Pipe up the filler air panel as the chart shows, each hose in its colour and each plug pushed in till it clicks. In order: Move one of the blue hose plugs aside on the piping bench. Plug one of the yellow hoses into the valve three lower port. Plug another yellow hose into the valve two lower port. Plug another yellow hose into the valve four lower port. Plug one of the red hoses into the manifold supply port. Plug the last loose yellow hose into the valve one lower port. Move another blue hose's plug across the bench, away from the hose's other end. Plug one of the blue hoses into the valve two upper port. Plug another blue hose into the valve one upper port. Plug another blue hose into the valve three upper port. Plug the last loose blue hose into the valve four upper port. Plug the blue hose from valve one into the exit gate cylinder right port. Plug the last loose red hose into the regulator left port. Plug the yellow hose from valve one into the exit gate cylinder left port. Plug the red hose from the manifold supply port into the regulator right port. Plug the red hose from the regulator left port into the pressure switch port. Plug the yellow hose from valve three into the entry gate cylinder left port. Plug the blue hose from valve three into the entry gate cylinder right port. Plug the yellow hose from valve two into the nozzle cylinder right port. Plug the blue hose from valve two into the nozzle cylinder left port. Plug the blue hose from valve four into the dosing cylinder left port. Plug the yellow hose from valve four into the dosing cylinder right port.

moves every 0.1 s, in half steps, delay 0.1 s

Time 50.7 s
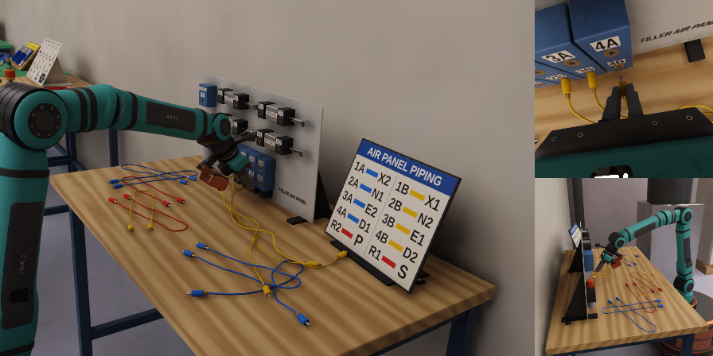C519 R493636634545584531557500418012

R508492506501500498500
R508494506
R509496504
R509496504
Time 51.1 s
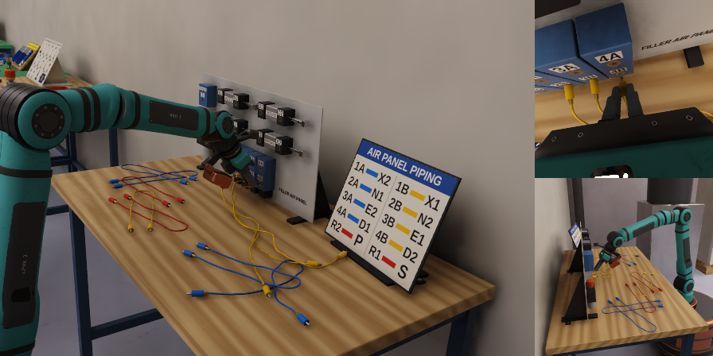C519 R495635636546583532557500418012

R509498504
R509498504
R511498505
R513498506
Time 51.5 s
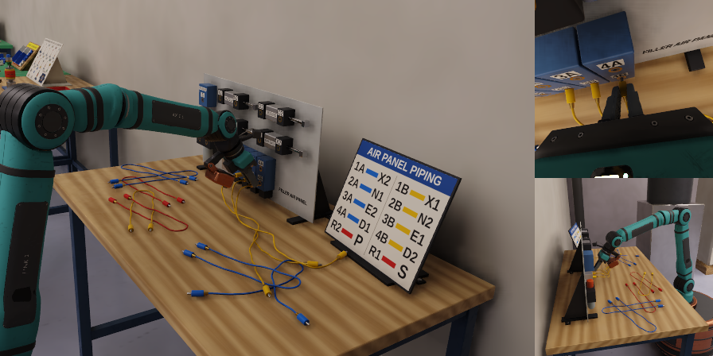C519 R496635637545583532557500418012

R514500508
R516500509
hold
hold
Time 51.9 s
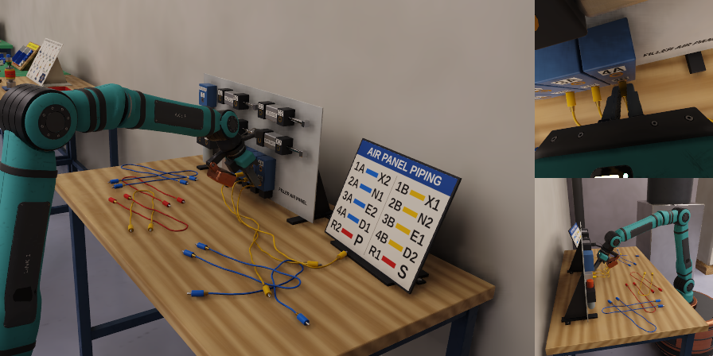C519 R498635638545583532557500418012

R503498500
R498496496
R496496495
hold
